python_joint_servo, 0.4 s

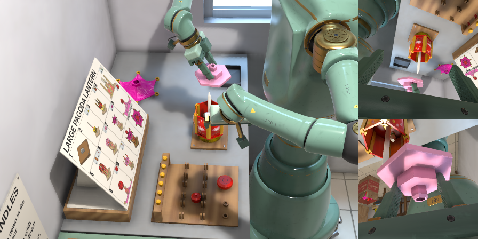R joints 86 22 -91 100 -100 104 61, 328 -27 256, -48 13 -87, -29 -96 2, 56. L joints 88 87 -89 130 135 -79 -33, 317 268 297, -1 -53 -85, 100 -4 1, 110. Torso joints 421. Base. Camera 474 1182 1220, -2 -72 -70, -100 7 -5
right.servo_j([1.506, 0.380, -1.593, 1.742, -1.748, 1.810, 1.065])
right.gripper.move(0.056)
left.servo_j([1.542, 1.523, -1.551, 2.265, 2.359, -1.373, -0.583])
left.gripper.move(0.110)
torso.move(0.421)
base.move(0.000, 0.000, 0.000)

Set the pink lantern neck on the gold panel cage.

right.servo_j([1.414, 0.322, -1.497, 1.698, -1.803, 1.652, 1.500])
right.gripper.move(0.046)
left.servo_j([1.542, 1.521, -1.551, 2.264, 2.358, -1.373, -0.581])
